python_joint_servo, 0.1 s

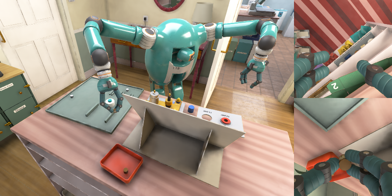R joints 86 115 -83 101 111 -49 -99, 472 -531 978, 45 8 -89, -20 98 -1, 7, tips 0 -13 145, 12 11 146, -12 12 147. L joints 106 74 -81 103 -78 85 52, 487 245 980, 0 0 -100, 100 0 0, 36, tips 0 27 145, 12 -26 146, -12 -26 147. Torso joints 447. Base. Camera 1046 -571 1460, -76 26 -60, 32 95 1
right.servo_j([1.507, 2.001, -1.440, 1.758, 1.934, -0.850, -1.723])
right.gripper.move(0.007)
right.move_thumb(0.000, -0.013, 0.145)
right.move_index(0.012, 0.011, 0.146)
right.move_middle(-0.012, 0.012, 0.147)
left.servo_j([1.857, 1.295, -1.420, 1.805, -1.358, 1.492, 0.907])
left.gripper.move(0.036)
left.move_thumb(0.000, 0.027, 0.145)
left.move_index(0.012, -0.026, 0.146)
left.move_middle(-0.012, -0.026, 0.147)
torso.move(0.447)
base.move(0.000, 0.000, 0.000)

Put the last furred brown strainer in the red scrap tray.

right.servo_j([1.485, 1.888, -1.453, 1.569, 1.996, -0.792, -1.823])
right.gripper.move(0.000)
right.move_thumb(0.000, -0.002, 0.140)
right.move_index(0.012, 0.004, 0.143)
right.move_middle(-0.012, 0.002, 0.143)
left.gripper.move(0.037)
